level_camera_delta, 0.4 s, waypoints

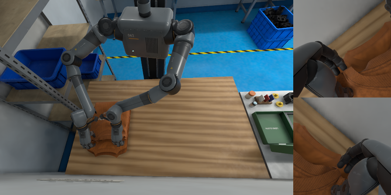R -429 889 174, 0 100 5, 2 5 -100, 36, tips 17 20 123, 26 73 125, 6 73 125, -15 73 121. L -255 886 187, 1 100 5, 0 -5 100, 36, tips 16 -20 124, 26 -73 125, 6 -73 125, -15 -73 121. Base. Camera 957, -7 87 48, 100 8 0

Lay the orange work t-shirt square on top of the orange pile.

R500500505501500500480t501511499i499493499m500496499r500493500 L500500504501500501474t502478495i499512498m500507498r500507500 B500500500
